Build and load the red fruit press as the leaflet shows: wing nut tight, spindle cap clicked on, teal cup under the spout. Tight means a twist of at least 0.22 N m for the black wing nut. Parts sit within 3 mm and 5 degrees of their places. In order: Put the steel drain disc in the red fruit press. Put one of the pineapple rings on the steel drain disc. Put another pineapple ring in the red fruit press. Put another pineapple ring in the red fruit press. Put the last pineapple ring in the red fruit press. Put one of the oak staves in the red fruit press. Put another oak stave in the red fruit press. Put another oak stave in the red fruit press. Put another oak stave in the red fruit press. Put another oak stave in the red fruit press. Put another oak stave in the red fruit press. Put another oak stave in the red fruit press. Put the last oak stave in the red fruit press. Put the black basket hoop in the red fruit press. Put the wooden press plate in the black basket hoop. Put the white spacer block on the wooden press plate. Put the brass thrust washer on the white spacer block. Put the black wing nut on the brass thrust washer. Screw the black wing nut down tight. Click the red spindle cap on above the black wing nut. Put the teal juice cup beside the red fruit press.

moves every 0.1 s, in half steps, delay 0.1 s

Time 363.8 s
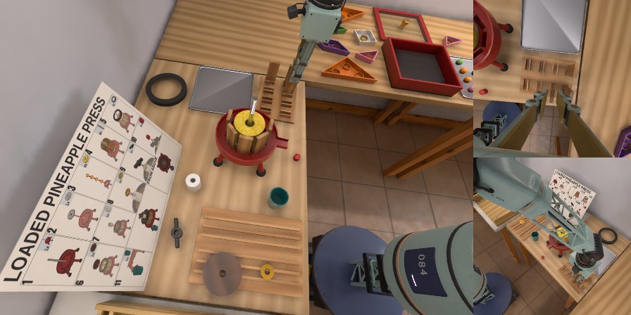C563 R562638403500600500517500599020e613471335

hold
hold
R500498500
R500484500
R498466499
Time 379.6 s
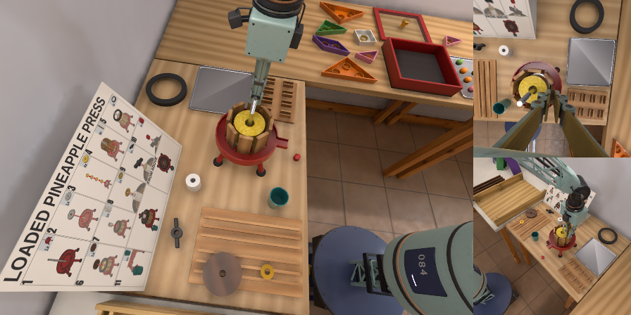C563 R522617357500600500521500598008e599460303

hold
R499508502
R499514502
R499518502
R500518500
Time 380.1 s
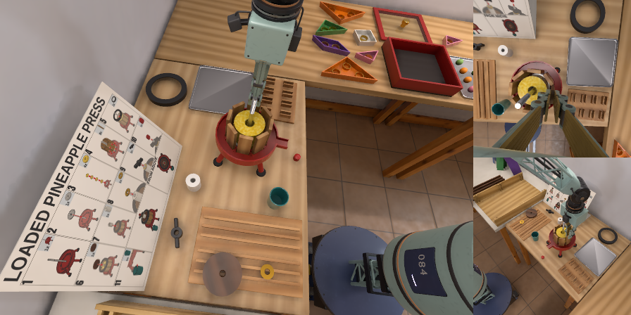C563 R522619357500600500521500598008e598461304

R500518500
R500516500500502500515
R500508500500502500511
hold
hold
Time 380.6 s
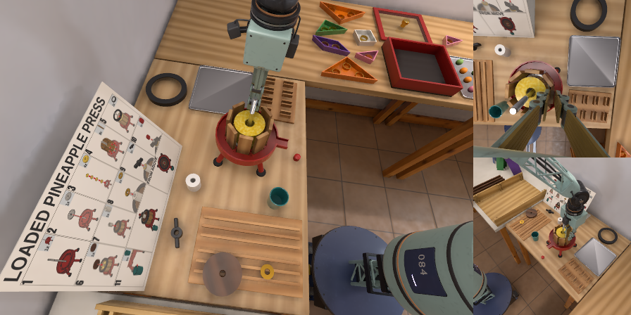C563 R522623357500600500522500598020e596463305

hold
hold
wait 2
R500484500
R496464502500500500540
R481448510502500501540
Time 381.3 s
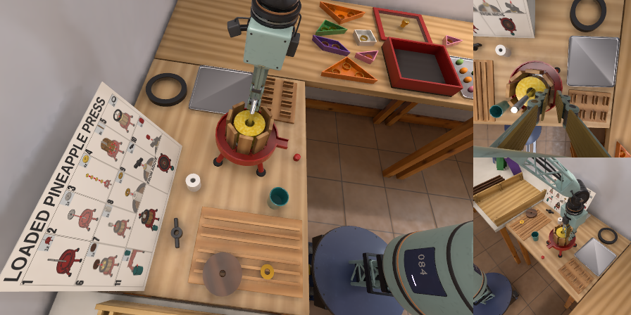C563 R522621357500600500522500597020e597462305

R458448525500500503540
R429472545500500503540
R403504560500500503540
R394538565502500504540
R398558563502500507540
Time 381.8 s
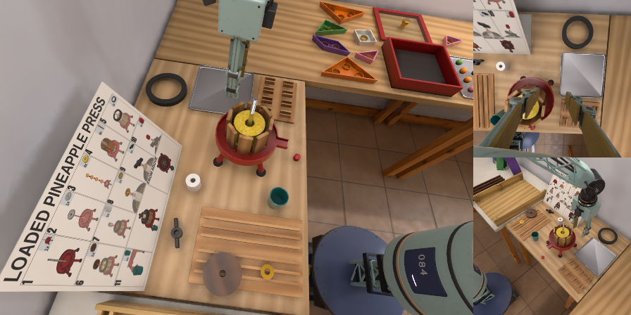C563 R505614367498600500522500597080e592467308

R400564560504500508540
R399568561504498508540
R399568561504498508540
R400570560505500509540
R402568558
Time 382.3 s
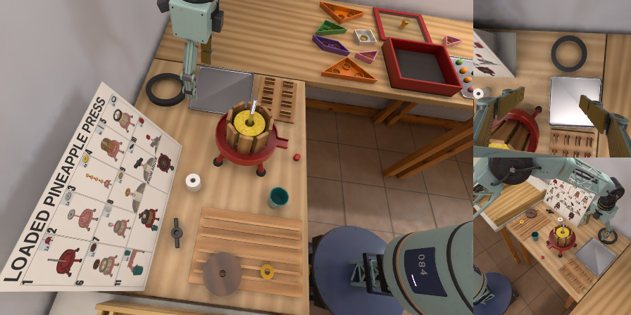C563 R479630384496600500522501598152e572493321

R403566557505500512500
R410564555
R415558552505500509500
R422554547505500509500
R434552538
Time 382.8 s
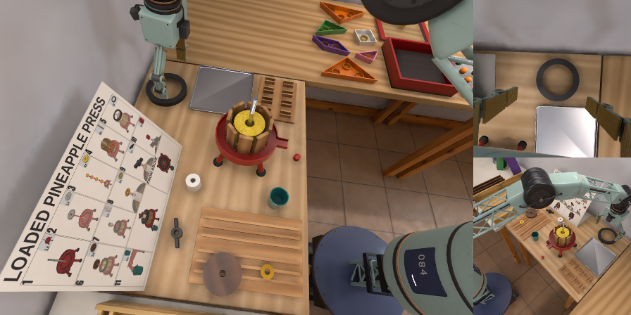C563 R455645397492600501522501598170e556526331

R457544527504500508500
R476538514
R492522504
R497510500
hold
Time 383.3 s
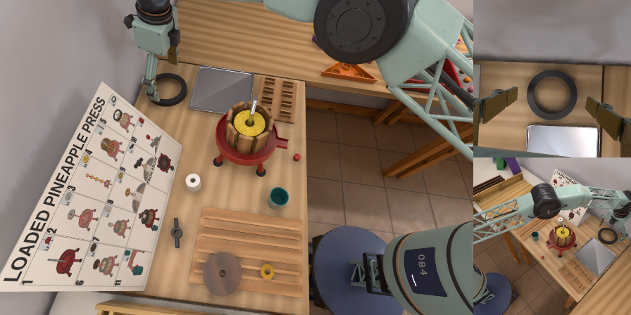C563 R447654402490599502522501598170e551544335

hold
R499504502
R499516502
R497530500
R496540502
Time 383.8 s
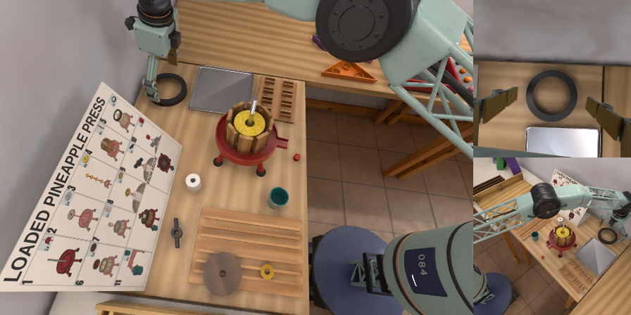C563 R447656402489599502522500598170e551543335

R496540502
R496528502
R497516500502500501469
R497506500
R500502500
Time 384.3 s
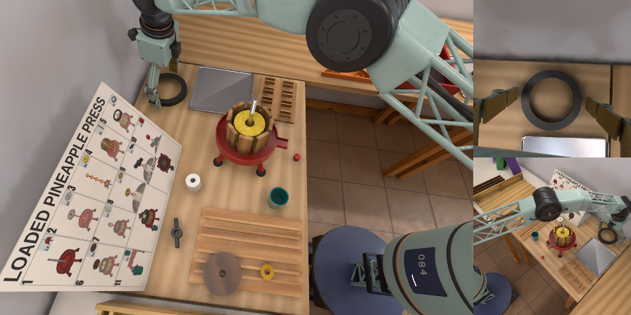C563 R446664402489599503522500598165e550549336

hold
hold
hold
R500498500
R503484500
R505462497
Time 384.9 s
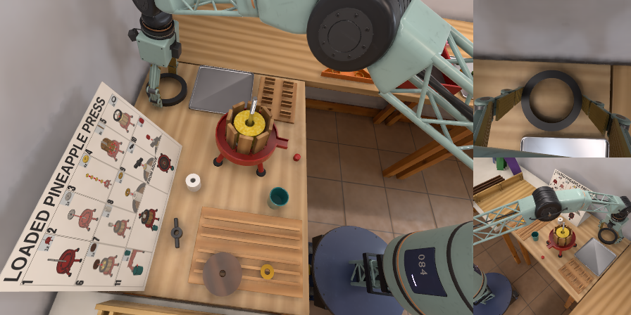C563 R446664402488599503522500598148e550548336

R521434484
R537414471
R548402462
R552400457
R555402453
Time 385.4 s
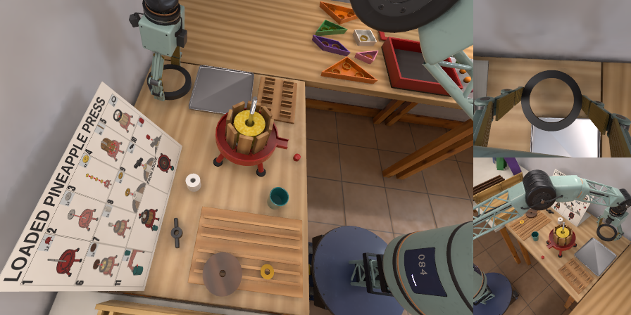C563 R453647397486599504522499598148e556524331

R557396451
R557392451
R558394449
R560396451
R560396451
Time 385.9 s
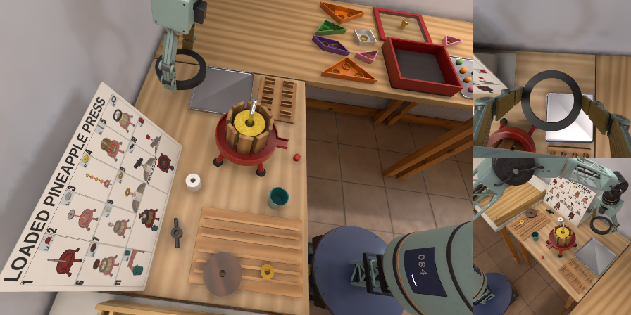C563 R468620384486599504522499598148e571493319

R565404445
R574418437
R585440430
R593460424
R596480419
